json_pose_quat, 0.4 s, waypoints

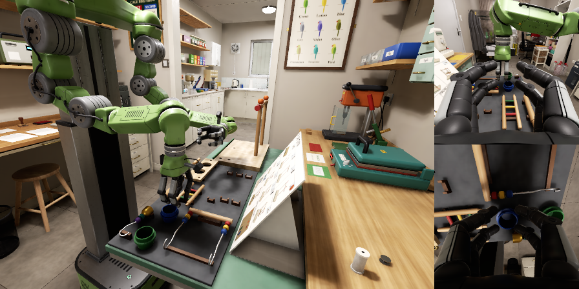R 492 -155 100, 0 -1 -100, 4 -100 1, 27, tips 18 -21 147, 18 21 146, -18 21 146, -18 -21 146. L 463 67 229, 6 -100 1, -100 -6 1, 30, tips 19 23 147, 18 -23 147, -18 -23 147, -18 23 146. Base. Camera 833 -573 462, -42 85 -33, 89 45 3
{"right": {"position": [0.492, -0.155, 0.100], "rotation": [0.003, 1.000, 0.019, 0.001], "gripper": 0.027, "thumb": [0.018, -0.021, 0.147], "index": [0.018, 0.021, 0.146], "middle": [-0.018, 0.021, 0.146], "ring": [-0.018, -0.021, 0.146]}, "left": {"position": [0.463, 0.067, 0.229], "rotation": [0.489, 0.513, -0.483, 0.514], "gripper": 0.030, "thumb": [0.019, 0.023, 0.147], "index": [0.018, -0.023, 0.147], "middle": [-0.018, -0.023, 0.147], "ring": [-0.018, 0.023, 0.146]}, "base": [0.000, 0.000, 0.000]}

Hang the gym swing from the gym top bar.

{"right": {"position": [0.489, -0.156, 0.101], "rotation": [0.002, 1.000, 0.019, 0.002], "thumb": [0.018, -0.022, 0.147], "index": [0.018, 0.022, 0.147], "middle": [-0.018, 0.022, 0.147], "ring": [-0.018, -0.022, 0.147]}, "left": {"position": [0.460, 0.066, 0.231], "rotation": [0.488, 0.513, -0.484, 0.514], "index": [0.018, -0.024, 0.147]}, "base": [0.028, 0.005, 0.035]}
